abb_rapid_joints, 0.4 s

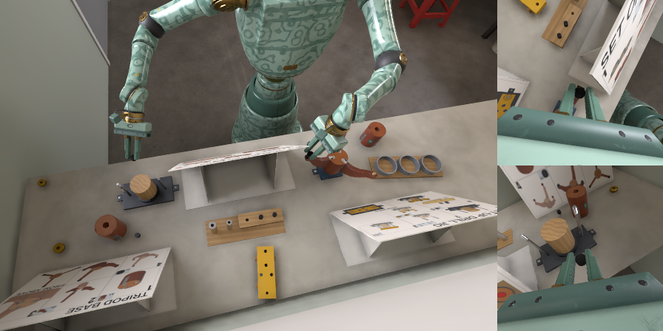R joints -27 54 32 96 -138 38 2, 421 -648 110, 74 -26 -62, -33 -94 0, 20. L joints 77 5 -63 71 -143 99 -49, 568 -55 195, 11 -37 -92, -97 -26 -1, 19. Torso joints 305. Base. Camera 919 -369 966, -41 12 -91, 21 98 4
T_ROB_R: MoveAbsJ [-27.2,54.4,31.6,95.7,-138.5,37.9,2.5], vmax, fine, tool0;
T_ROB_R: g_MoveTo 19.9;
T_ROB_L: MoveAbsJ [76.6,5.4,-63.1,71.1,-143.1,99.1,-48.7], vmax, fine, tool0;
T_ROB_L: g_MoveTo 19.5;
Set_torso [305.0];
Set_base [0.0,0.0,0.0];

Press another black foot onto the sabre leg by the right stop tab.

T_ROB_R: g_MoveTo 0.0;
T_ROB_L: MoveAbsJ [76.1,5.6,-63.2,70.9,-143.1,98.4,-48.8], vmax, fine, tool0;
T_ROB_L: g_MoveTo 0.2;
Set_base [0.0,-0.2,0.0];
